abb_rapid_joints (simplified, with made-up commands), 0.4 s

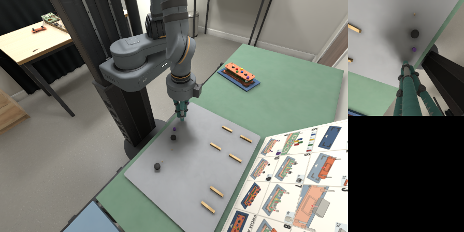R joints -66 102 25 131 -7 27 -25, 354 -28 47, 1 -1 -100, -31 -95 1, 12. Torso joints 719. Base. Camera 605 -362 572, -41 47 -78, 79 61 -5
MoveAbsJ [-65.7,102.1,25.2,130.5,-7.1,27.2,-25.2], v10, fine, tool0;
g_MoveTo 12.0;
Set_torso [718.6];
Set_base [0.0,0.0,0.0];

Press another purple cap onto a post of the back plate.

MoveAbsJ [-74.5,92.4,19.4,133.4,-8.4,31.3,-7.6], v300, fine, tool0;
g_MoveTo 7.1;
Set_base [0.0,0.2,0.0];
